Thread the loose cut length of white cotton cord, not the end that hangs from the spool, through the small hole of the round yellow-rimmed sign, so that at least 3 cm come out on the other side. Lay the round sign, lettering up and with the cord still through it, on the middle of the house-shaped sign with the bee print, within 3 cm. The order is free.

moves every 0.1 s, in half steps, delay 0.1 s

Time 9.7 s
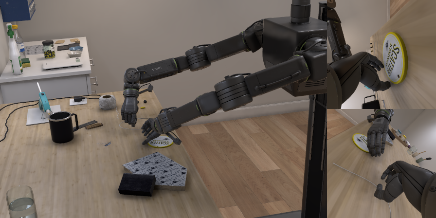C521 R460677661500600497491497400007t514525590i515554591m505536563r492534555l482533550e530621702 L473678631432571519481508402040t512487605i518434605m503434605r490434602l477432592e546609559

L506498498
L518498495
L532500493
L547500490t503500500
L555500489
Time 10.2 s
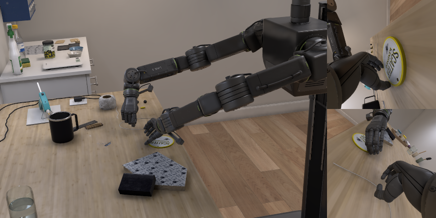C521 R460677661500600497491497400007t514525590i515554591m505536563r492534555l482533550e530621702 L478678630432570519481508402040t512487605i518434605m503434605r490434602l477432592e547609555

L557500488
L554500487
L548500489t504500499
L542500491
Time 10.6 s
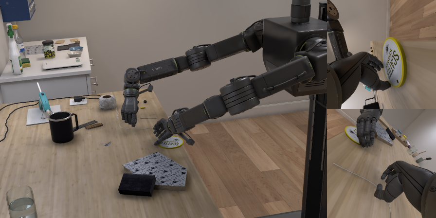C521 R460677661500600497491497400007t514525590i515554591m505536563r492534555l482533550e530621702 L487678628431570519481508402040t512487605i518434605m503434605r490434602l477432592e550608548

L534500494
L525500495
L515500497
Lt504500501
